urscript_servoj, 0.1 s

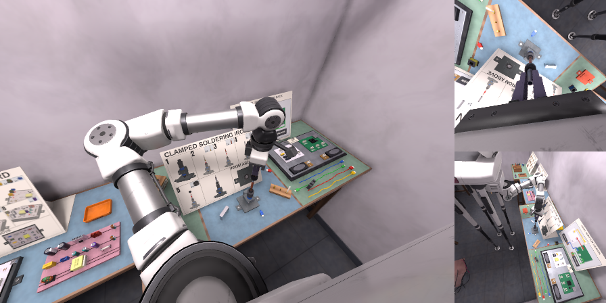R joints -29 101 76 128 73 94 -157, 529 -218 256, 0 1 -100, -83 56 0, 12. Torso joints 668. Base. Camera 247 -24 681, 67 -21 -71, -30 -95 0
servoj([-0.5002, 1.7621, 1.3301, 2.2338, 1.2718, 1.6437, -2.7394])
rq_move(228)
set_torso([0.668])
set_base([0.000, 0.000, 0.0000])

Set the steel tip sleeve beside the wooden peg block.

servoj([-0.4657, 1.7784, 1.3177, 2.2143, 1.2527, 1.6485, -2.7460])
rq_move(255)
